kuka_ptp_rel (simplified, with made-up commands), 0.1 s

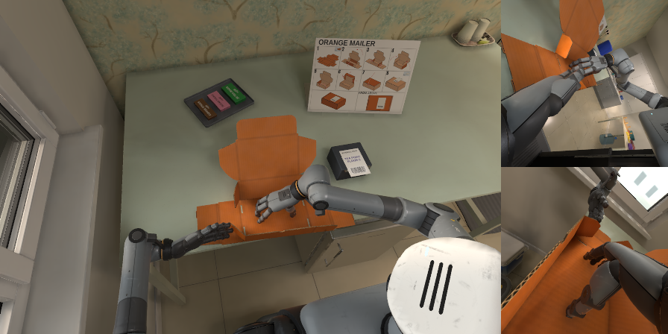R joints 38 37 -55 115 63 -62 -14, 448 50 1017, -2 3 -100, 11 99 3, 96, tips 17 -9 122, 29 107 123, 6 107 124, -18 107 121. L joints -8 59 -1 97 140 -92 11, 343 268 1086, -68 -73 5, -69 65 32, 28, tips 58 -103 74, 33 -143 95, 6 -151 103, -22 -144 96. Torso joints 810. Base. Camera 78 243 1938, 53 -14 -84, -23 -97 2

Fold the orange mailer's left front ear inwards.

R: GRIP(95.5)
L: PTP_REL {A1 0.79, A2 -0.37, A3 -0.67, A4 0.20, A5 -0.12, A6 0.68, A7 1.17}
L: GRIP(28.5)
